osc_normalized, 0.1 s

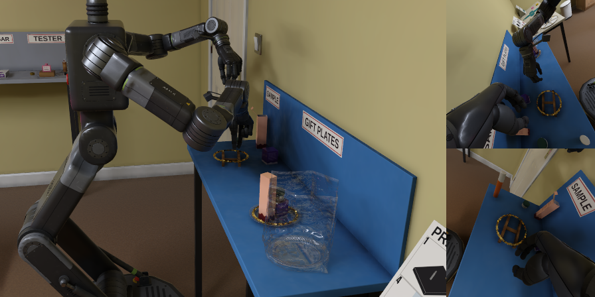R 433 -24 105, -7 -16 -98, 43 89 -17, 19, tips 15 31 124, 24 64 125, 6 65 125, -10 40 66, -21 39 59. L 450 202 283, 0 0 -100, -34 94 0, 14, tips 15 -32 125, 24 -62 125, 6 -61 125, -10 -40 66, -21 -39 60. Base. Camera 41 -1552 648, 21 92 -33, 98 -22 1

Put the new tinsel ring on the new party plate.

[-0.005, 0.109, -0.043, 0.002, -0.002, 0.072, 0.68, 0.000, 0.022, 0.000, 0.000, 0.000, 0.000, 0.000, 0.000, 0.000, 0.000, 0.000, 0.000, 0.000, 0.000, 0.000, 0.000, 0.002, 0.000, 0.000, 0.000, 0.000, 0.70, 0.000, 0.000, 0.000, 0.000, 0.000, 0.000, 0.000, 0.000, 0.000, 0.000, 0.000, 0.000, 0.000, 0.000, 0.000, 0.000, 0.000, 0.000]
